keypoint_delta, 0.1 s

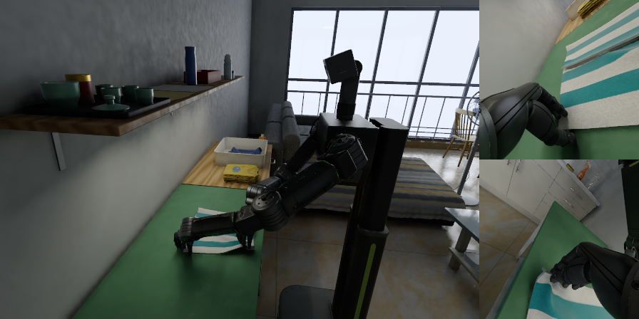R 50 676 860, -1 100 0, -41 0 -91, 0, tips 13 35 106, 19 45 106, 3 46 108, -11 38 102, -24 40 92. L -193 704 876, -5 99 11, 44 12 -89, 28, tips 13 -5 105, 18 -43 106, 4 -47 105, -11 -45 102, -24 -45 92. Base. Camera 1500, 1 35 94, 100 -2 0

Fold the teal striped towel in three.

R499500500501500500501500500t507547467i494470483m502481489r500501500l500501500 L499504503492498517507502487t500492500i500504498m500505500r500505500l500505500 B500500500
